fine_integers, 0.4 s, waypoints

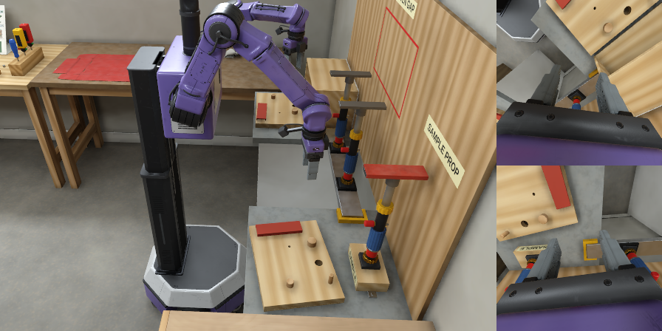R 443 -308 1039, 2 1 -100, -12 99 1, 61. L 419 313 1104, 0 -1 -100, 79 61 0, 56. Base. Camera 283 -1321 1808, -2 80 -60, 100 4 1
44327,-30834,103912,-1801,31201,111,6133,41861,31292,110374,13776,28172,-98,5627,0,0,0

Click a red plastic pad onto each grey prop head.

36416,-36476,90112,-2570,31150,34,6127,32881,39346,96730,20717,23633,13,6081,2,0,-1
